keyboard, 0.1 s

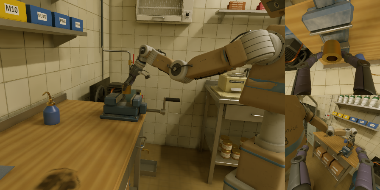R 533 23 1087, -84 14 -52, -54 -25 81, 126, tips 0 -74 146, 0 74 147. L -81 241 1089, -45 88 14, -31 0 -95, 43, tips 0 29 145, 0 -31 146. Camera 1296, 1 25 97, 100 -5 0

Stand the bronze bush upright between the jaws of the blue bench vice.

L> a1 f5 x15
